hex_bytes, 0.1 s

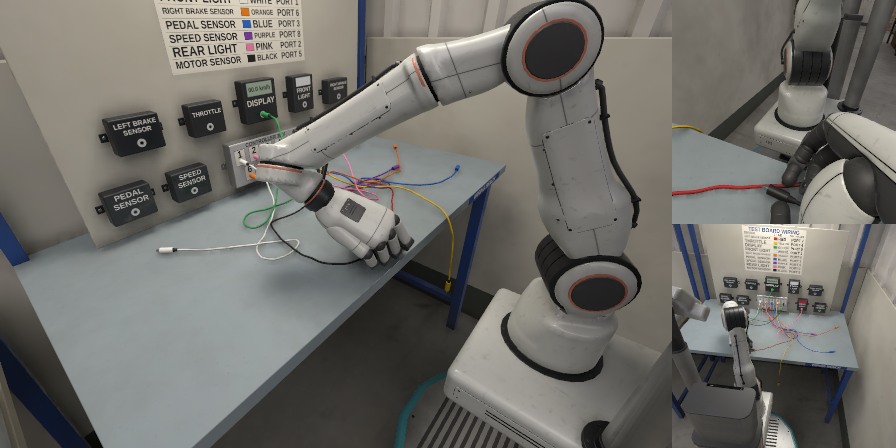R 95 421 597, 30 86 41, 81 -1 -58, 9, tips 25 44 155, 25 88 156, 9 61 106, -14 57 94, -30 55 85. Base. Camera 422, -1 52 86, 100 2 0

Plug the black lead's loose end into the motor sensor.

800800800800800800ED8800800800800800800800800800800800800800800800800800800
